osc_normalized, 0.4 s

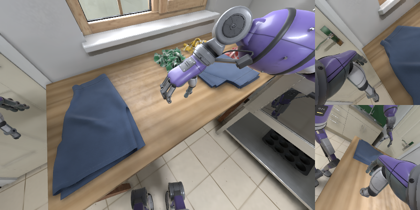R 411 -119 922, 0 1 -100, -16 99 1, 52, tips 15 13 124, 21 80 125, 4 80 126, -13 81 122. L 415 429 892, 1 0 -100, -95 -31 -1, 96, tips 15 12 123, 21 -106 124, 4 -106 125, -13 -107 122. Base. Head -9 54. Camera 181 -11 1213, 58 -9 -81, -15 -99 0

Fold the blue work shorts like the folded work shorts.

[0.000, 0.000, 0.000, 0.000, 0.000, 0.000, -0.08, 0.000, 0.000, 0.000, 0.000, 0.000, 0.000, 0.000, 0.000, 0.000, 0.000, 0.000, 0.000, 0.149, -0.117, -0.001, 0.001, 0.003, -0.064, -1.00, 0.000, 0.000, 0.000, 0.000, 0.000, 0.000, 0.000, 0.000, 0.000, 0.000, 0.000, 0.000, -0.024, -0.006, 0.069, 0.000, 0.000]
